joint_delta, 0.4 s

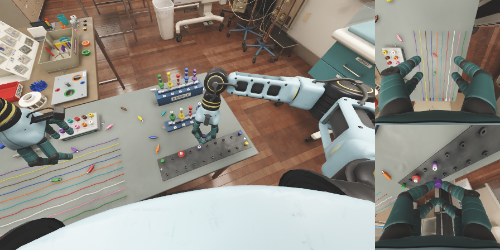R joints 69 47 -84 113 -80 87 0, 326 -108 121, -40 19 -90, -43 -90 1, 8, tips 19 -11 129, 19 13 130, -19 5 130, -19 -5 130. L joints 81 91 -67 139 -79 99 -121, 314 304 253, 0 -1 -100, -98 -19 0, 61, tips 18 38 131, 19 -39 131, -19 -38 131, -19 38 131. Torso joints 775. Base. Head -10 60. Camera 118 -11 608, 49 -9 -87, -17 -99 0

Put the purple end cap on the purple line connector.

R555433515233524608259492t500524486i500461472m500465471r500535471 L499501499501499499500500t500500500i500500500m500500499r500500500 B500500500
